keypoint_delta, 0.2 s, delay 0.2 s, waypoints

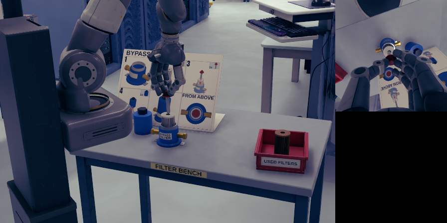R -19 560 1611, -8 99 7, -72 -11 69, 11, tips 0 -17 175, 30 13 177, 0 17 178, -30 13 177. Base. Camera 768, -1 37 93, 100 3 0

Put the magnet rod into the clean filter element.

R500544501493499506510501490t500505498i500502501m500493498r500501500 B500500500
